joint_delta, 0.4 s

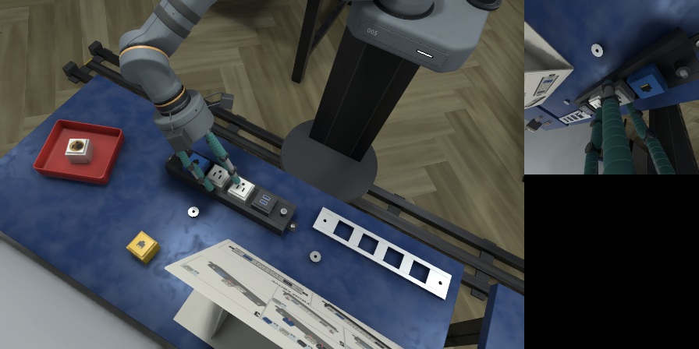R joints 51 -28 66 62 8 79 -62, 606 -161 64, 1 50 -87, 1 -87 -50, 59. Torso joints 777. Camera 916 53 751, -46 -18 -87, -49 87 8

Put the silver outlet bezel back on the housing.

R499501495500498505501508
